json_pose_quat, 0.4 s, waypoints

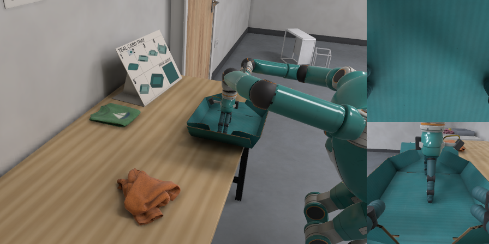R 545 -198 904, 3 97 -24, 100 -1 9, 101, tips 0 -60 146, 12 59 147, -12 59 147. L 559 4 816, 0 0 -100, -3 -100 0, 126, tips 0 75 145, 12 -74 146, -12 -74 146. Base. Camera 383 1286 1548, 24 -84 -48, -96 -29 3
{"right": {"position": [0.545, -0.198, 0.904], "rotation": [0.407, -0.541, -0.574, -0.461], "gripper": 0.101, "thumb": [0.000, -0.060, 0.146], "index": [0.012, 0.059, 0.147], "middle": [-0.012, 0.059, 0.147]}, "left": {"position": [0.559, 0.004, 0.816], "rotation": [0.001, -1.000, 0.014, -0.002], "gripper": 0.126, "thumb": [0.000, 0.075, 0.145], "index": [0.012, -0.074, 0.146], "middle": [-0.012, -0.074, 0.146]}, "base": [0.000, 0.000, 0.000]}

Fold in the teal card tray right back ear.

{"right": {"position": [0.544, -0.197, 0.890], "rotation": [0.408, -0.540, -0.575, -0.460], "gripper": 0.093, "thumb": [0.000, -0.055, 0.146], "index": [0.012, 0.055, 0.147], "middle": [-0.012, 0.054, 0.147]}, "left": {"position": [0.559, 0.005, 0.812], "rotation": [0.001, -1.000, 0.008, 0.000], "gripper": 0.117, "thumb": [0.000, 0.072, 0.147], "index": [0.012, -0.071, 0.147], "middle": [-0.012, -0.072, 0.148]}}
